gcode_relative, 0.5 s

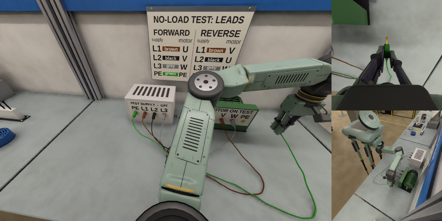R 623 -415 110, 1 -1 -100, 6 -100 1, 13. Base. Head 7 40. Camera 240 10 477, 76 9 -64, 12 -99 0

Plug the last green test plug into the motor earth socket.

G91 G1 X-9.8 Y92.3 Z-9.7 A0.0 B-0.2 C-3.1 S0.3
